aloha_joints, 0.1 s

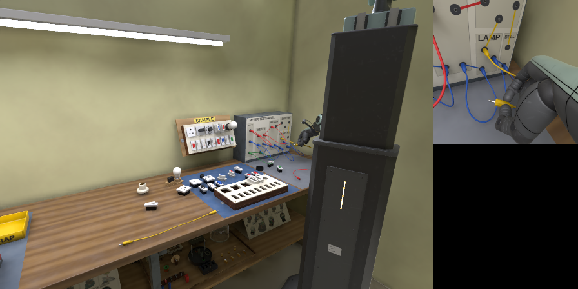R joints -36 11 106 14 -75 18, 494 411 116, -18 37 -91, 89 47 2, 0, tips 22 42 129, 25 66 131, 8 54 76, -13 52 67. Torso joints 672. Base. Camera -1069 -132 551, 75 61 -26, 63 -78 0
[-0.622, 0.190, 1.852, 0.249, -1.312, 0.306, 0.00, 0.022, 0.042, 0.129, 0.025, 0.066, 0.131, 0.008, 0.054, 0.076, -0.013, 0.052, 0.067, 0.672, 0.000, 0.000, 0.000]

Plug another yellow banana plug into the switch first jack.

[-0.717, 0.260, 1.868, -0.016, -1.368, 0.650, 0.00, 0.023, 0.049, 0.125, 0.026, 0.059, 0.128, 0.008, 0.055, 0.076, -0.013, 0.052, 0.068, 0.672, 0.000, 0.000, 0.000]
